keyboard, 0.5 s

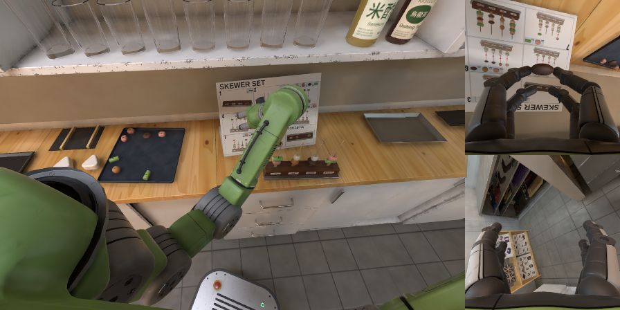R 640 562 -108, 43 66 -62, -70 68 24, 126, tips 18 -74 147, 18 74 147, -18 74 147, -18 -74 147. L 62 455 508, -23 73 64, -94 0 -33, 33, tips 18 23 147, 18 -25 147, -18 -17 145, -18 18 145. Base. Head 19 52. Camera 663, 0 79 61, 100 0 0

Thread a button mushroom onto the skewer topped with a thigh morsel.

L> d136 r19 s21 k3 e7 l1 x15
